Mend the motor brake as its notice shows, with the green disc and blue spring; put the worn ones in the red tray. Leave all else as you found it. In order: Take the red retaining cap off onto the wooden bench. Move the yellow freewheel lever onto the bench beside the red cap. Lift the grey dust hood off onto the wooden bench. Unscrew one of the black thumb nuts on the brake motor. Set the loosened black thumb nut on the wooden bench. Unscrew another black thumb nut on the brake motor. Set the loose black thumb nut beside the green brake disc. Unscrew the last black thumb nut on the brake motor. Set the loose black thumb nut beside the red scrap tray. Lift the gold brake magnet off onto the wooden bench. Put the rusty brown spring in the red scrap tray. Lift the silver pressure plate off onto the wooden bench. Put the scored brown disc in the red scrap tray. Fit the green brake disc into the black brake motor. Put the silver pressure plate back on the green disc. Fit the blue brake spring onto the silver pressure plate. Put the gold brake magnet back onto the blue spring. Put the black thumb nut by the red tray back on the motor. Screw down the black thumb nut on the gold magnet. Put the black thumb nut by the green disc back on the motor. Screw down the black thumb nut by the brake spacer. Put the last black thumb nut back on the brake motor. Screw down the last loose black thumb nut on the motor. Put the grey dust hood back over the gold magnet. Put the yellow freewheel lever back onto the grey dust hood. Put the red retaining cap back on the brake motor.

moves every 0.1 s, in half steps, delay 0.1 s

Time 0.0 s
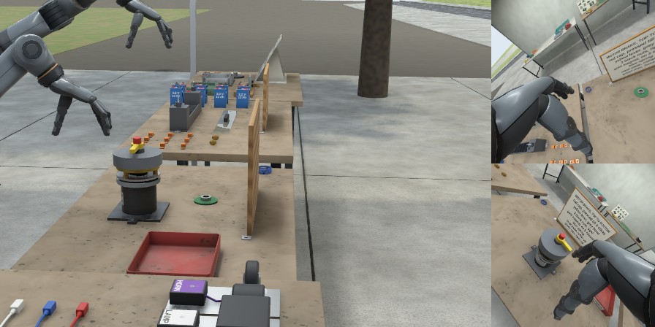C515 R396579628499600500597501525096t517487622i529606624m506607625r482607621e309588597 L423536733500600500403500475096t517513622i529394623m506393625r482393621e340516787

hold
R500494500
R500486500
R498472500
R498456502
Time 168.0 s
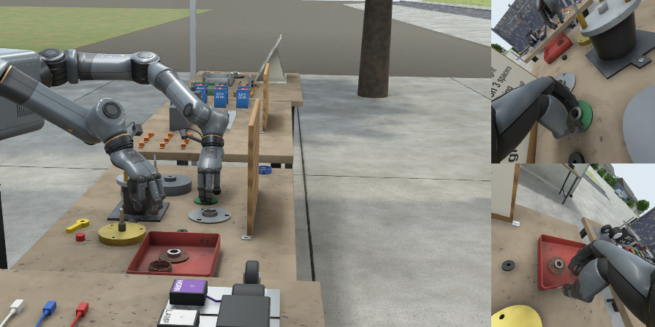C515 R441614586500600500577500436030t517523623i526570624m506570624r487540567e337531596 L469636678500600500500500600027t516477624i525433625m506433625r487460566e416557763

Lt500495500i500499500
Lt500495500
Lt500494500
Lt500494500
Lt501495499i500503499m500503499
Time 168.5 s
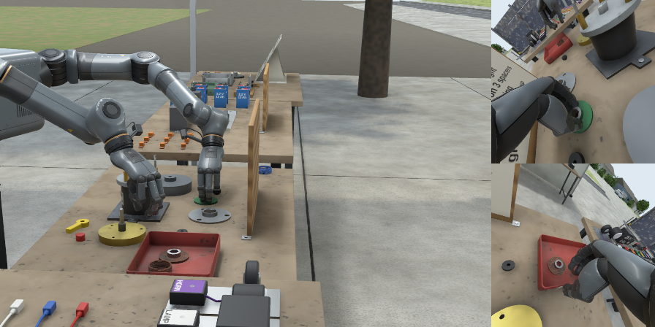C515 R441614586500600500577500436030t517523623i526570624m506570624r487540567e337531596 L469636678500600500500500600023t516473624i525432625m506433625r487460566e416557763

Lt501488496i499507498m500507497r500500498
Lt502482494i499510497m500510496r500500497
Lt502480493i499511497m500510496
Lt502481494r500500497
Lm500508497r500500497
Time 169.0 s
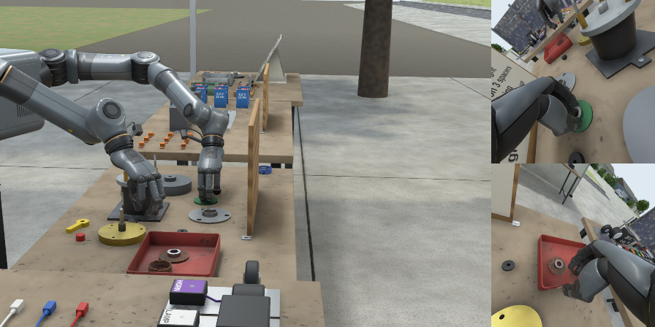C515 R441614586500600500577500436030t517523623i526570624m506570624r487540567e337531596 L469636678500600500500500600019t516470623i525433624m506436624r487460564e416557763

hold
Lr500500497
hold
L498500502
L498486502r500499498
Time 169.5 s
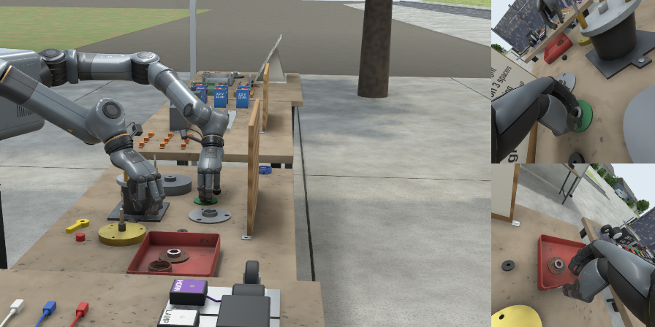C515 R441614586500600500577500436030t517523623i526570624m506570624r487540567e337531596 L469636678500600500500500600019t516470623i525433624m506436624r487460560e416557763

L498468500t503485496i499509498m500507498r500499498
L489446491t502488496i499508498m500505498r500499498
L474430484500498500500r500499498
L460422478t502485496i499509498m500506498r500499499e492446517
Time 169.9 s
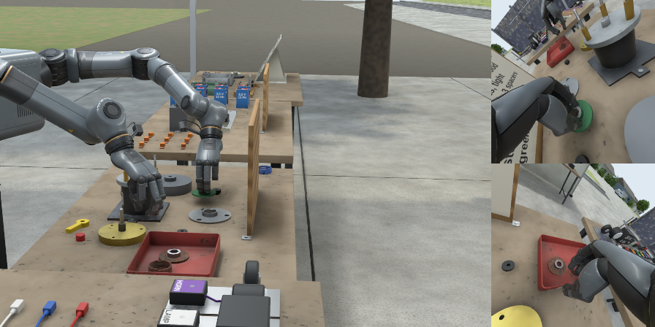C515 R442614586500600500577500436030t517523623i526570624m506570624r487540567e337531596 L467628677500600500500500600019t516471623i525433625m506436624r487458557e416554765

L447424473t502483495i499510497m500507497r500499499
L443424469t503481494i499511497m500508497
L445424469500498500500
L445424469e488454505
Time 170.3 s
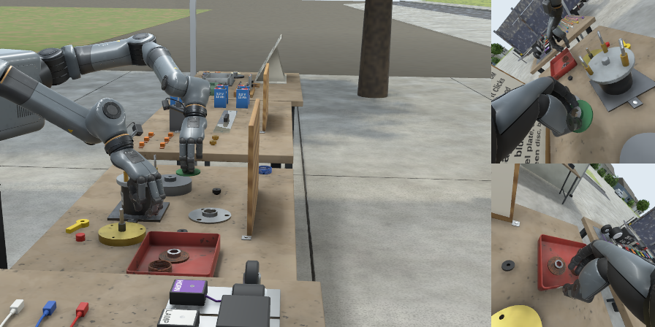C515 R441614586500600500577500436030t517523623i526570624m506570624r487540567e337531596 L456611671500600500499500600019t516470623i525434625m506436624r486457556e413543769

L443426467e488454501
L438430466e490458497
L434436464500498500500
L428450461
